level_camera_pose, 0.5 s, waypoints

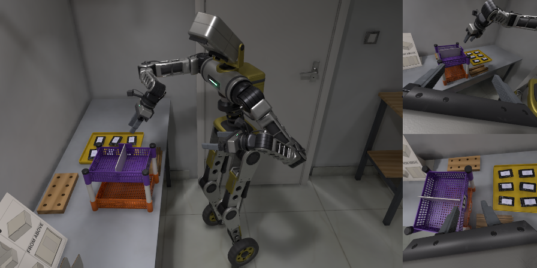R -311 780 1209, -57 80 -18, -27 2 96, 51. L 41 726 1030, -84 27 47, 51 14 85, 110. Base. Camera 1070, 0 56 83, 100 1 0
R422695552443580482473502596051 L510682508416527547551514585110 B500500500

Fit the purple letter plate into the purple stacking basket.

R426693564449577462441501581069
